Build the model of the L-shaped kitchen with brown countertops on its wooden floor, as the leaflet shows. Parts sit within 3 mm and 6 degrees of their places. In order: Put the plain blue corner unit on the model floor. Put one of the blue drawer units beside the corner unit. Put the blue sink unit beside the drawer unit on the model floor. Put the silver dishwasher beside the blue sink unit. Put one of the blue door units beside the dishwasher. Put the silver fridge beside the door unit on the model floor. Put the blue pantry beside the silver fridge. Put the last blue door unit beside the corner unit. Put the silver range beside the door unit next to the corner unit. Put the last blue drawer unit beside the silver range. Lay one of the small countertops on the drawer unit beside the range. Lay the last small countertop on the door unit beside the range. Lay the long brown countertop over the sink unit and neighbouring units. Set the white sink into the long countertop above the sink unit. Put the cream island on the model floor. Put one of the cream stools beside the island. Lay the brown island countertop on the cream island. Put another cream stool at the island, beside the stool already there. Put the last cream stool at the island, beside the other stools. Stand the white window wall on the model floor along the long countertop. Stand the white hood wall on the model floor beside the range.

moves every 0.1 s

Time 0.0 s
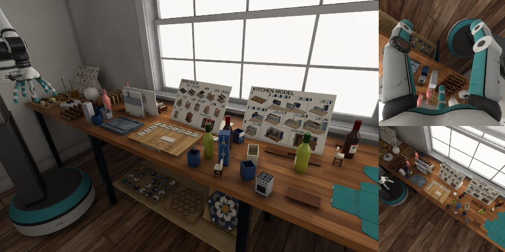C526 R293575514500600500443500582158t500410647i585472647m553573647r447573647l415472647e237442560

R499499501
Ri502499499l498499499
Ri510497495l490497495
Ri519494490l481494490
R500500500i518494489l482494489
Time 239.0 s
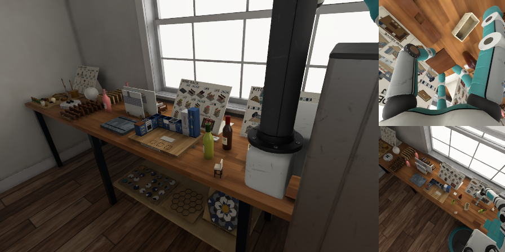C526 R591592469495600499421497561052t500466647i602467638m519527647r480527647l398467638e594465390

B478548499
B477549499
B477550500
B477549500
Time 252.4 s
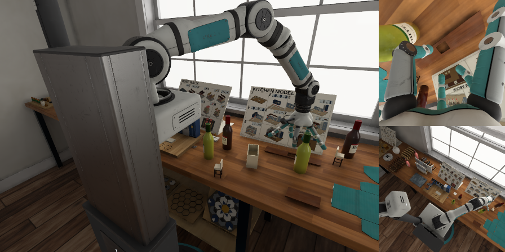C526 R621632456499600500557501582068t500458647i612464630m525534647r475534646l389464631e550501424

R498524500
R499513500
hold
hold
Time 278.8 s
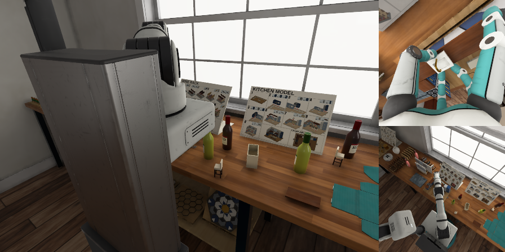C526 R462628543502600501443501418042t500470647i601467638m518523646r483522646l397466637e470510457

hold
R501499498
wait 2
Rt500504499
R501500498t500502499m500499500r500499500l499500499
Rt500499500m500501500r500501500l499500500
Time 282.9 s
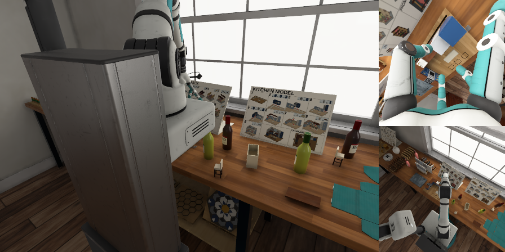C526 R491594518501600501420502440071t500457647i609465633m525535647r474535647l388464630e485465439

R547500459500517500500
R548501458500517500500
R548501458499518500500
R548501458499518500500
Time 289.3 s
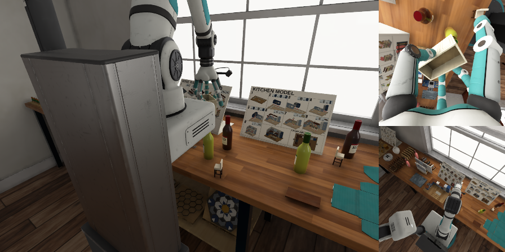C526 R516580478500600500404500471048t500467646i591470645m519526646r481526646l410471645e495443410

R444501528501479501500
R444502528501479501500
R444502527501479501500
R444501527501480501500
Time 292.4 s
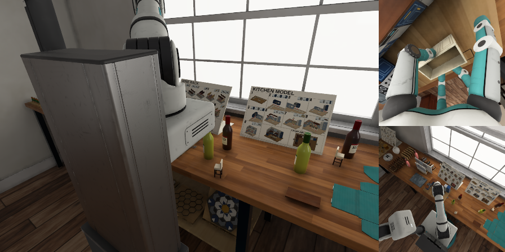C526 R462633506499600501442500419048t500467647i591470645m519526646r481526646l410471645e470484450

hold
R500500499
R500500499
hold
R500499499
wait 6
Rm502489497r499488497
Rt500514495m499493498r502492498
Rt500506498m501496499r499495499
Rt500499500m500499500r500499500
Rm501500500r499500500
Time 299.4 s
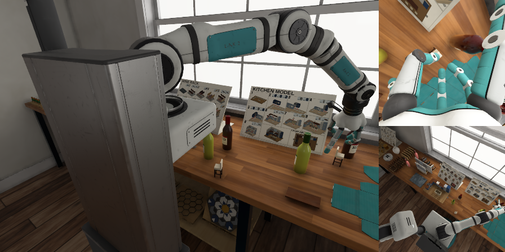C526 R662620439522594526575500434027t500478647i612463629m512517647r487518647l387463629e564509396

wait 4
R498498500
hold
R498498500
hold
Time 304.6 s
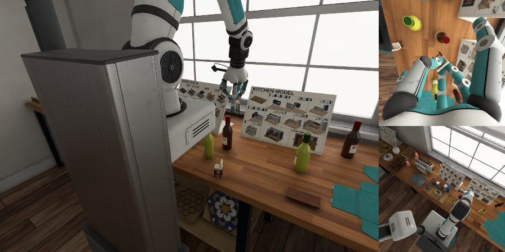C526 R544578471496597524599500517004t500491646i589471645m506508648r494508647l411471645e506442401

R429501518501482503500
R429501518502482503500
R430500519502483502500
R430500518502484502500
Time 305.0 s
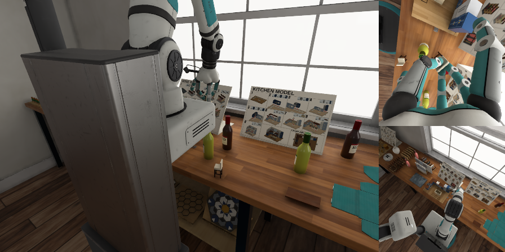C526 R513578480488597523591501541004t500491646i589471645m506508648r493509647l411471645e496441404

R429501518502484503500
R429501518502484503500
R429500519503485503500
R429500519503485503500
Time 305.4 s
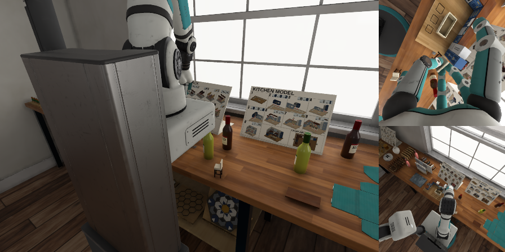C526 R482579488480596522579502561004t500491646i589471645m506508648r493509647l411471645e487441408

R429500519503486502500
R429501519503487502500
R430505519503488503500
R434512518503490503500
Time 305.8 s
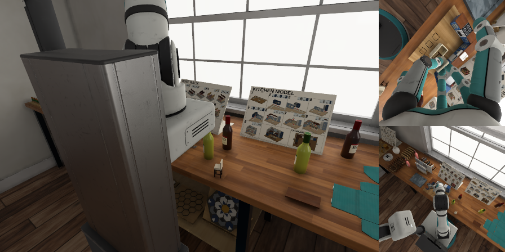C526 R452581496474594521567502575004t500491646i589471645m506508648r493509647l411471645e477445415

R451533513503492502500
R471554508502494501500
R488566504
R498566502
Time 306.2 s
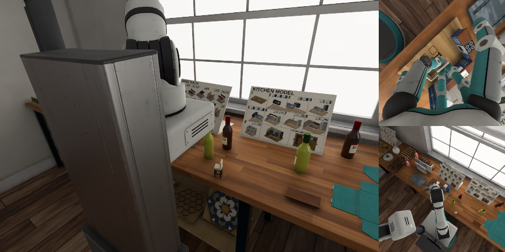C526 R441604499472594520561501579004t500491646i589471645m506508648r493509647l411471645e469457430

R501559500501500501500
R502550499
R501539500
R501529500
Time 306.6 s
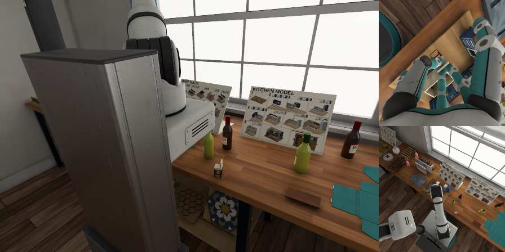C526 R441625499472594521561501579004t500491646i589471645m506508648r493509647l411471645e467472443

R501516499
R501506499
Rt500509495m494492494r506494496
hold
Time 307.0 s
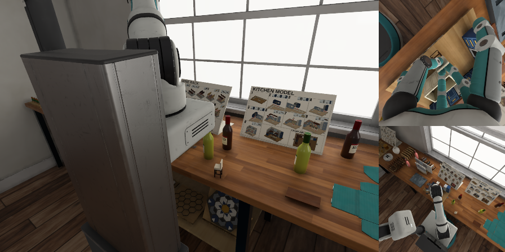C526 R441628500472594521561501579004t500491646i589471645m506508648r493509647l411471645e467476445

hold
hold
hold
R501499497
R502500497
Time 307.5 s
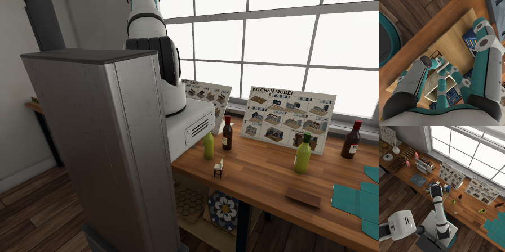C526 R441628499472594521561501579004t500491646i589471645m506508647r494509647l411471645e467476445

hold
hold
hold
hold
R499502498501500498500
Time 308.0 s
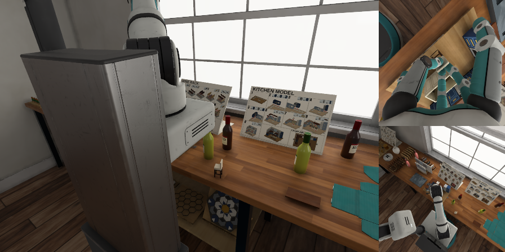C526 R442628499472594521561501579004t500491646i589471645m506508647r494509647l411471645e467476445

R498504499501501496500
R498505499500501496500
R499505499
R501505498
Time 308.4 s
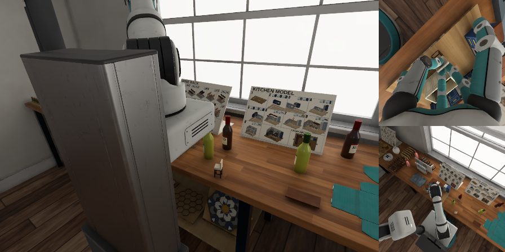C526 R441630499476595521562498579004t500491646i589471645m506508647r494509647l411471645e464477445

R501503498
hold
hold
R500500499
R500502499
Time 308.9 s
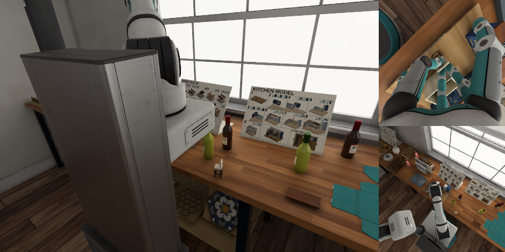C526 R441631499476595522562498579004t500491646i589471645m506508647r494509647l411471645e464478446

R500504499
hold
hold
hold
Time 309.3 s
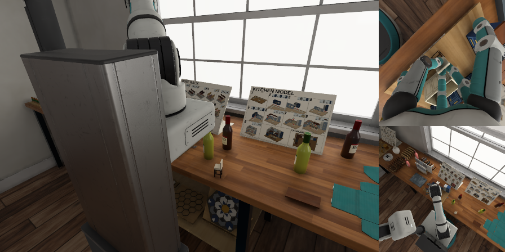C526 R441632500476595521562498579004t500491646i589471645m506508647r494509647l411471645e464479446

hold
Rt500505497m496496497r503497498
Rt500501500m499500500r501500500
Rt500499500m500501500r500501500
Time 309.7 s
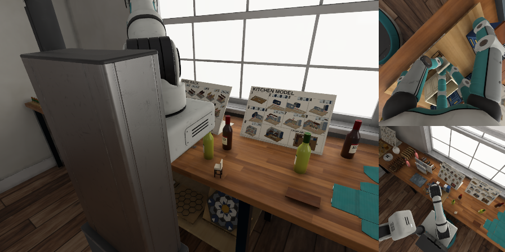C526 R441632499476595522562498579005t500491647i589471645m507509648r494509648l411471645e464479446

Rt500499500r499501500
Rt500499499m500500499
Rt500499500m500501500r499501500
Rt500495500i504499498m502504500r497504500l496499498
Rt500493500i512496493m502504499r495505499l489496494
Rt500495500i513495492r495505500l483494490
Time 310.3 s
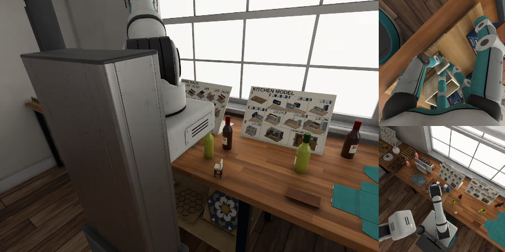C526 R441632499476595521562498579014t500485646i593470643m509512647r492512646l407470643e464479446

Rt500498500i516495490r496504500
R501496499t500498501m502502500r496505501l488496491
R501489498t500498500i508497494
R500482498i505498496r499501500l494498495
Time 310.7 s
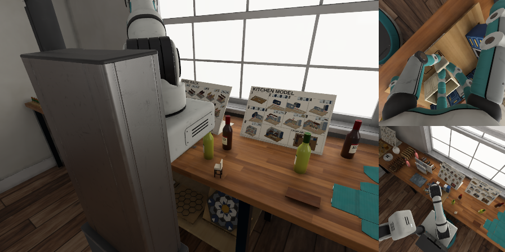C526 R441631500476595521562498579022t500482647i609465633m511514647r487517647l391464632e465478446

R500478498r501498500
R500476498t500498500m501502500r501499500
R500474498i501500499l499500499
R500478498
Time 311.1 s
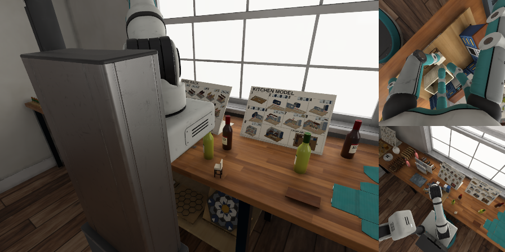C526 R441621500476595522562497579024t500480646i611464631m512516647r488516647l388463629e465470441

R501487498i502499498
hold
R500499499
Ri501500499
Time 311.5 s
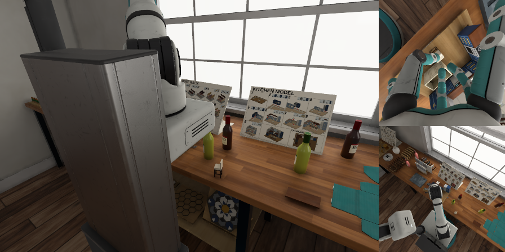C526 R441618499476595521562498579025t500479646i612463629m512517647r488516647l387463629e466468439

hold
hold
R501491499t500497500m502503500r498503500
R501484499t500493500i502499498m504505500r496506500
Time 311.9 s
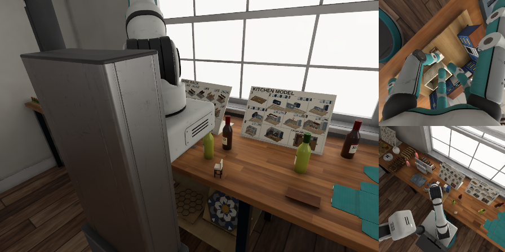C526 R441616500476595521562498579026t500479646i611464631m512517647r488517647l387463629e466467439

R501479498t500491500m506508500r494508500
R500477497t500490500m507509500r494509500
R500469498t500489500m507509500r493509500
R500461499t500489500m507509500r493509500
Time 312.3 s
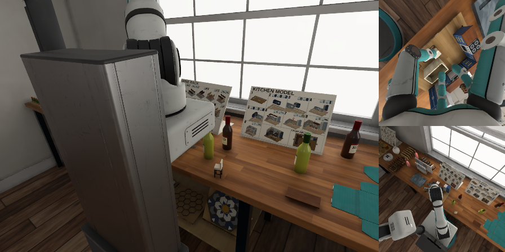C526 R441606499476595522562498579050t500466646i613463629m520527647r481527646l387463629e467460433

R501452498t500489500m507510500r493510500
R505447496t500491500m506508500r494508500
R520455488499499499500
R536471479
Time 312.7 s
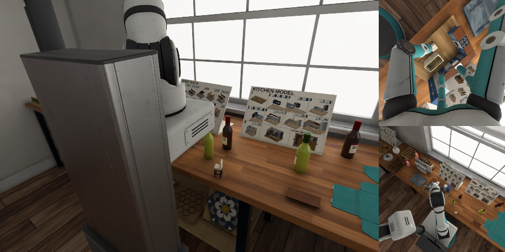C526 R445586497477595521561497579074t500454647i613463629m527536647r473536646l387463629e471448419

R547490474498500498500
R552505471498500498500
R554512471498499498500
R554513471498499497500
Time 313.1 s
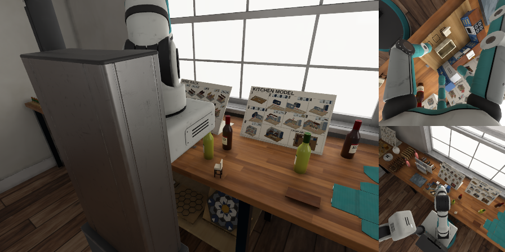C526 R466586486478596519561498579076t500454646i613463629m527537647r473537646l387463629e480444413

R554512470498500497500
R554512469498500497500
R554512469498500497500
R554512469498499497500
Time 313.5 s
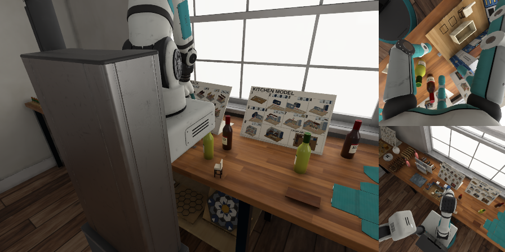C526 R489591473481597517560498580076t500454646i613463629m527537647r473537646l387463629e489443411

R553512469497499497500
R553511469497500496500
R553511467498500496500
R553511466498500497500
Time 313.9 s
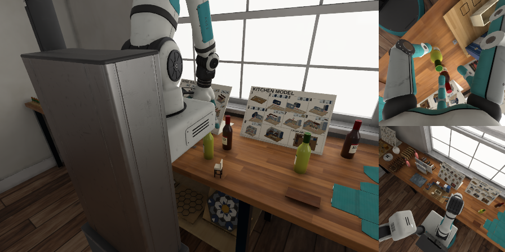C526 R511596460485598513560498580076t500454646i613463629m527537647r473537646l387463629e500444409

R553511466498499497500
R552511466497499496500
R551511465497500496500
R551511464498500496500
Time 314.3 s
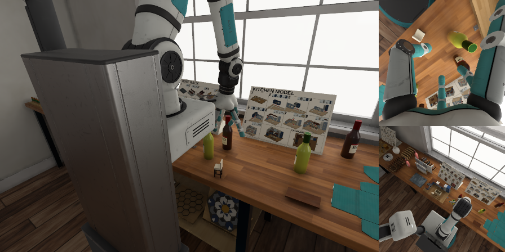C526 R533600445488599510559499581076t500454646i613463629m527537647r473537646l387463629e512446406

R550512463498500497500
R550511462497499497500
R549511462497499497500
R549511462498500496500
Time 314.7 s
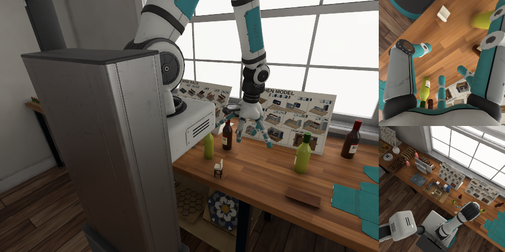C526 R554605429491599507558499581076t500454646i613463629m527537647r473537646l387463629e524451400

R548512461498500496500
R548512460497499497500
R548512460497499497500
R548512461497500497500
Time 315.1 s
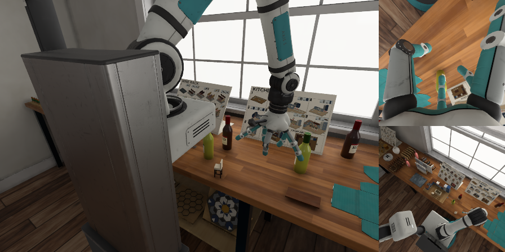C526 R575610412495600504557499582076t500454646i613463629m527537647r473537646l387463629e536456392

R547512461498500497500
R546514462498500497500
R543521464498500497500
R537530469498500497500
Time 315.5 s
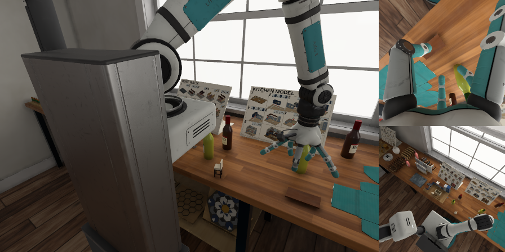C526 R594617396498600502557500582076t500454646i613463629m527537647r473537646l387463629e547465384

R524537480
R511540491499499498500
R503536498
R500528500499500499500
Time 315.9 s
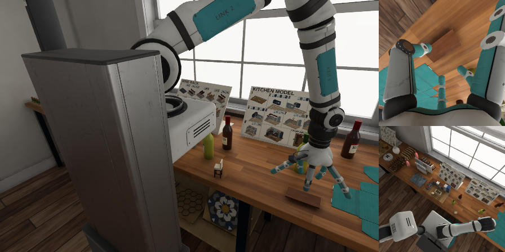C526 R601633390499600501557500582076t500454646i613463629m527537647r473537646l387463629e557479382

R499515500
R499506500
hold
hold
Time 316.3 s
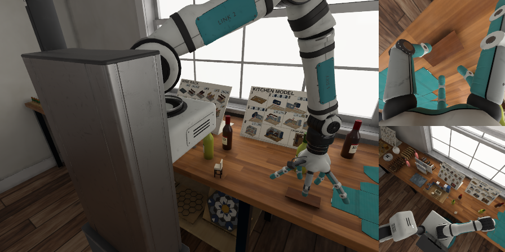C526 R601637390500600500557500582076t500454646i613463629m527537647r473537646l387463629e559483383

hold
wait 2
R498499501
hold
hold
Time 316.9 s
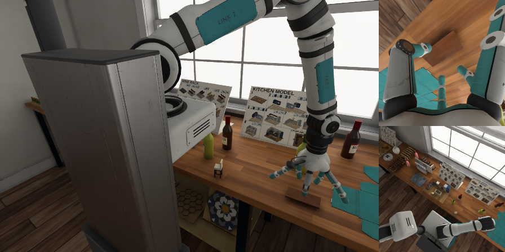C526 R601637391500600500557500582076t500454646i613463629m527537647r473537646l387463629e558482383

hold
R497508500
R496519500
R497525500
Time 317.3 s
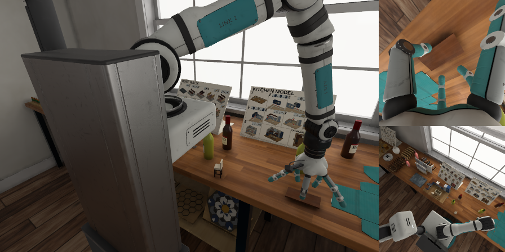C526 R600643391499600500557500582076t500454646i613463629m527537647r473537646l387463629e560486384

R499524500t500502500m499499500r501499500
R498519500t500505500m496496500r503496500
R498513499t500508500m495493500r505493500
R499506499t500510500m494491500r506492500
